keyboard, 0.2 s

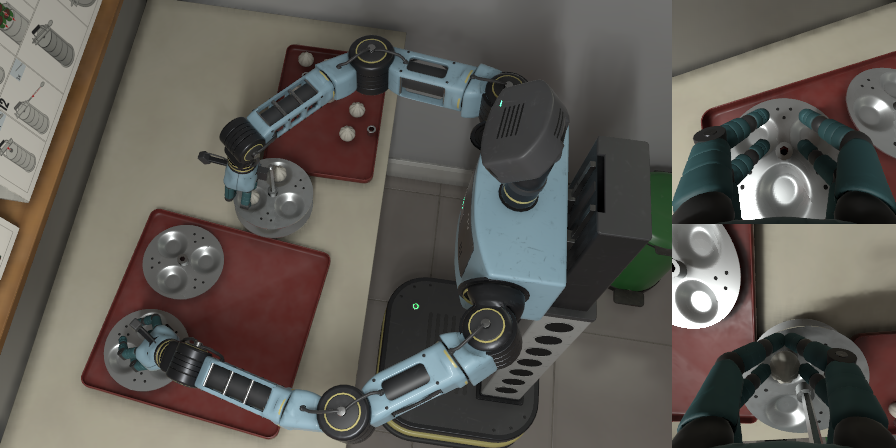R -162 1543 825, -8 100 2, 22 0 98, 0, tips 19 -6 130, 19 7 130, -19 23 131, -19 -22 131. L -357 1573 506, -59 67 44, 60 0 80, 28, tips 19 22 131, 19 -22 131, -19 -23 131, -19 23 131. Base. Camera 2390, 2 90 44, 100 -3 0

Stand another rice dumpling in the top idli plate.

R> f1
